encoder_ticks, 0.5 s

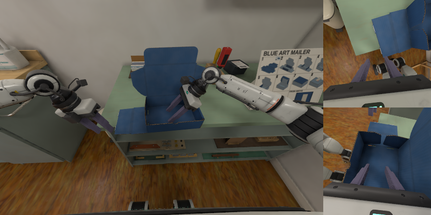R joints 67 36 -69 89 -83 73 -48, 495 -55 28, -4 56 -83, 100 7 -1, 60. L joints 89 67 -93 114 -82 75 40, 412 246 36, 1 -26 -97, -9 -96 25, 56. Torso joints 305. Base. Head -2 47. Camera 150 -2 454, 68 -2 -73, -3 -100 0
2815,2461,1259,3060,1100,2877,1500,60,3060,2807,987,3344,1112,2902,2508,56,305,0,0,2048,2029,2583

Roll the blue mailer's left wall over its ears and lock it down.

2797,2457,1251,3053,1085,2856,1488,60,3026,2818,919,3329,1071,2820,2574,56,304,0,0,2048,2030,2583
